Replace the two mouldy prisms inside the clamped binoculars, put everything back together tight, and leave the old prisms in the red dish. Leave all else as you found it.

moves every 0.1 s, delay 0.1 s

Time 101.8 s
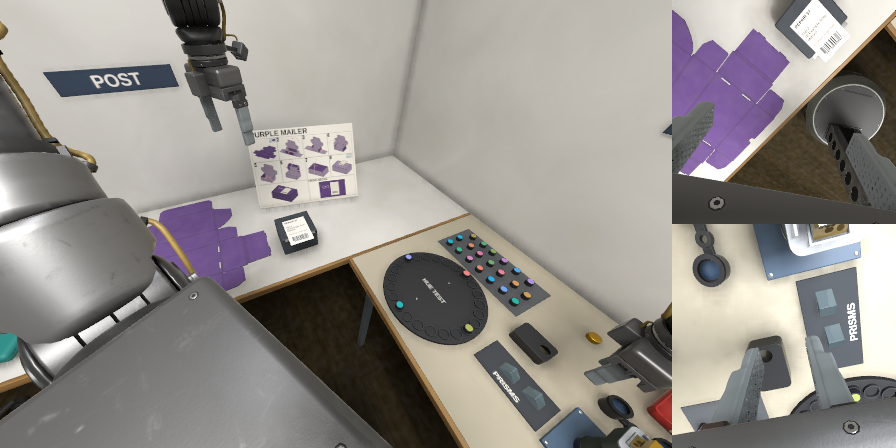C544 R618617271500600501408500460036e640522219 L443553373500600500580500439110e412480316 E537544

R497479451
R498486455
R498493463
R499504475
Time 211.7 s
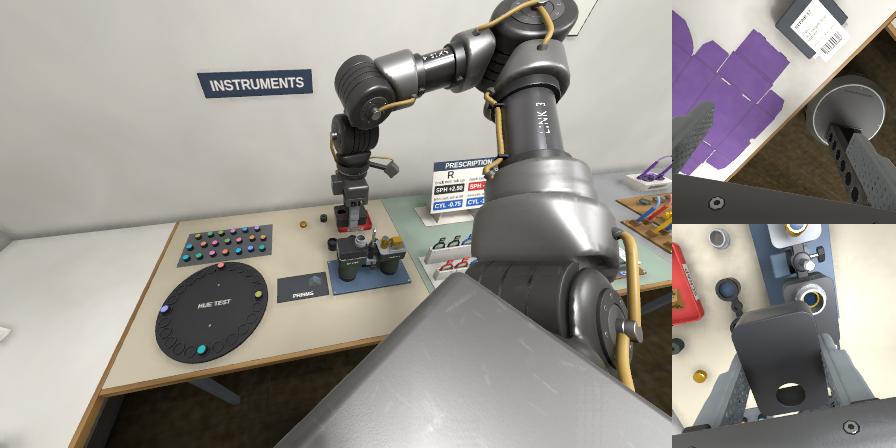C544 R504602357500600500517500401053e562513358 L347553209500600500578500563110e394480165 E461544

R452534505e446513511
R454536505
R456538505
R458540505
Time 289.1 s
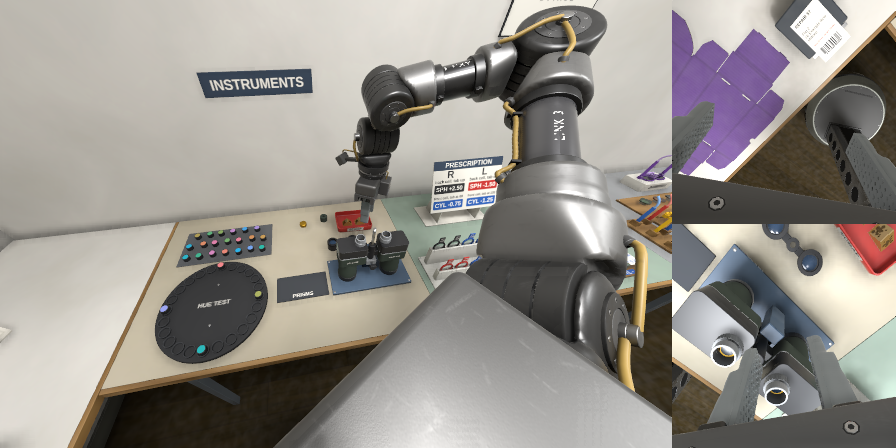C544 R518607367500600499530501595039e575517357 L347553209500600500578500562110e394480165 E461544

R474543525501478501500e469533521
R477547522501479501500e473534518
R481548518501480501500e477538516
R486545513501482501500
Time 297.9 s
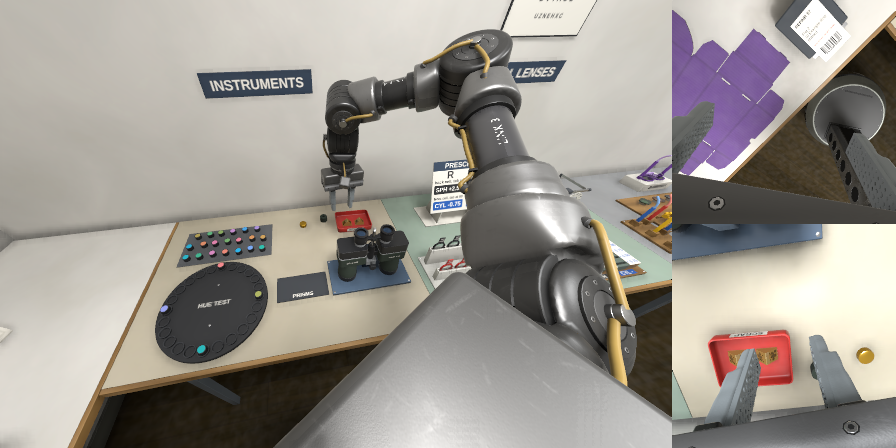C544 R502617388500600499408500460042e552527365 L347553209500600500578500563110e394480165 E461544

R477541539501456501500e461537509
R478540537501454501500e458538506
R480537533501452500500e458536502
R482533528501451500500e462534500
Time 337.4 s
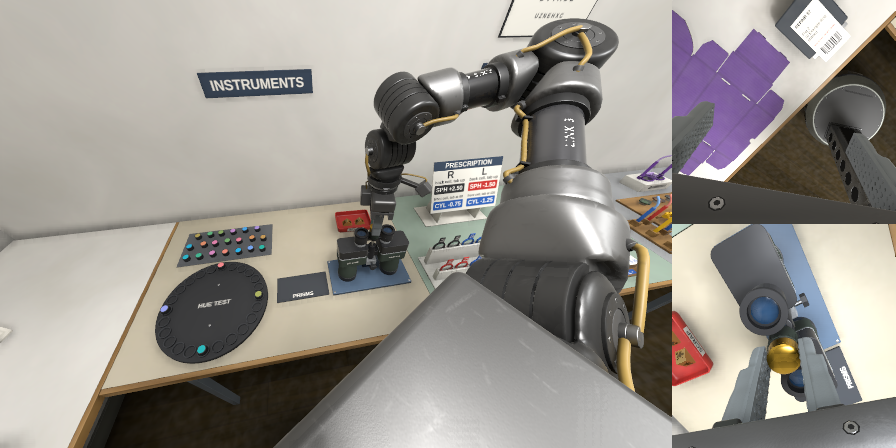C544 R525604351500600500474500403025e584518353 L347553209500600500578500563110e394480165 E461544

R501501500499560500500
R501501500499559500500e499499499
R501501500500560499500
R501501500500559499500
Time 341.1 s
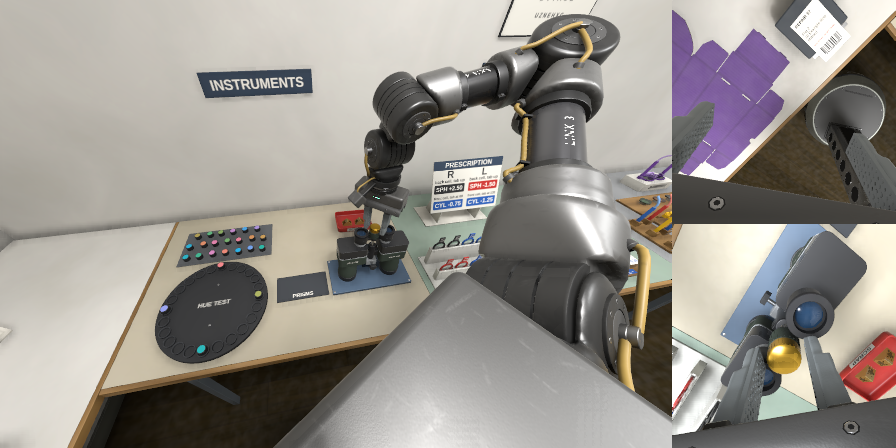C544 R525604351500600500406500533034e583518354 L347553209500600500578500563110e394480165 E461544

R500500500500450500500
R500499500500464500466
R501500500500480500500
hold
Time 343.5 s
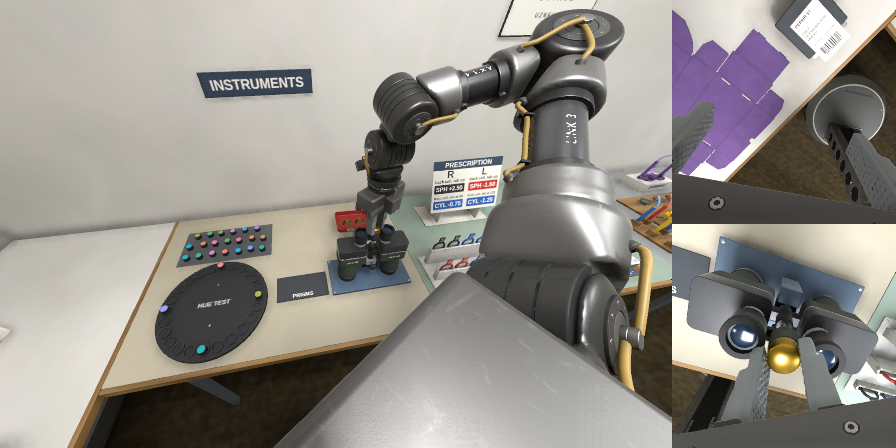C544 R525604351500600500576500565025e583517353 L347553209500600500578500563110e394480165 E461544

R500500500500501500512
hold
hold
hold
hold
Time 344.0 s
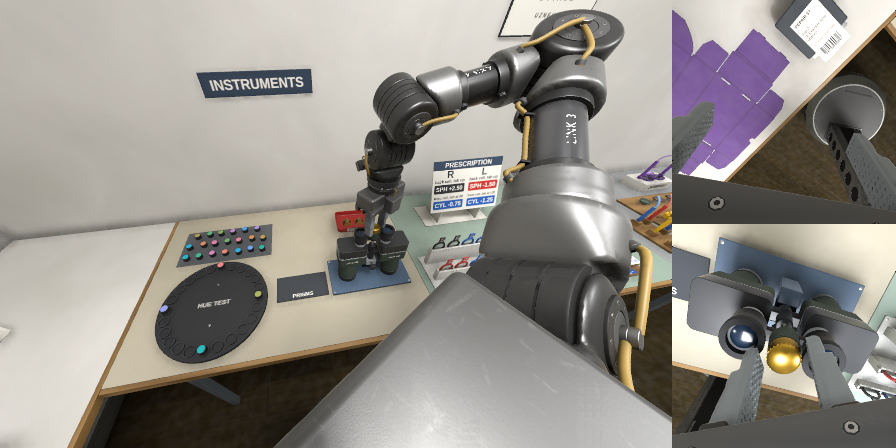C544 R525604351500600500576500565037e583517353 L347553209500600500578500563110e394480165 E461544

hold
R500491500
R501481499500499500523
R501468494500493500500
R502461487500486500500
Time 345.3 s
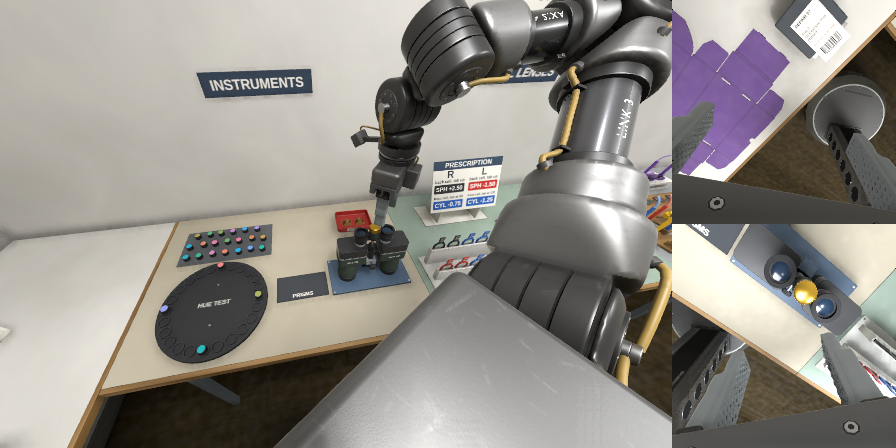C544 R527582341500600500550500587060e588505344 L347553209500600500578500563110e394480165 E461544

hold
hold
hold
hold
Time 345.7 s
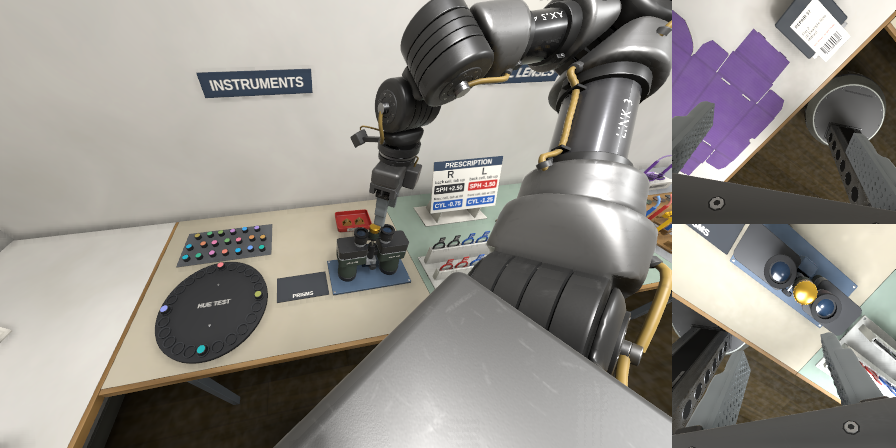C544 R527582341500600500550500587060e588505344 L347553209500600500578500563110e394480165 E461544

hold
hold
hold
hold
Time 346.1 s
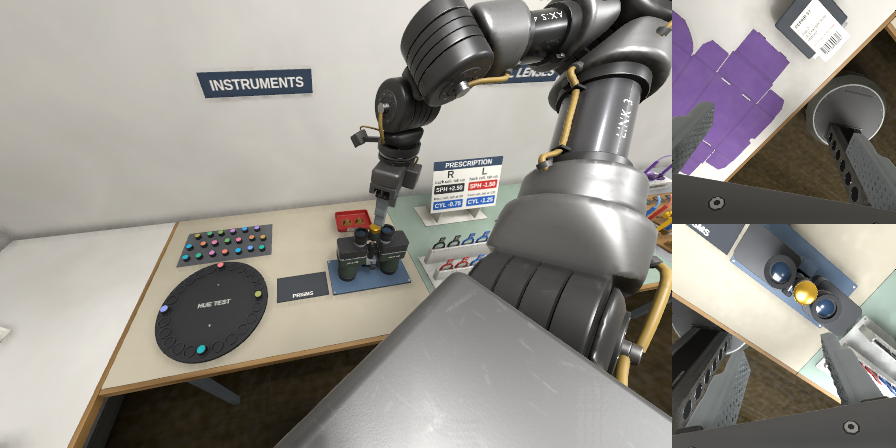C544 R527582341500600500550500587060e588505344 L347553209500600500578500563110e394480165 E461544

done
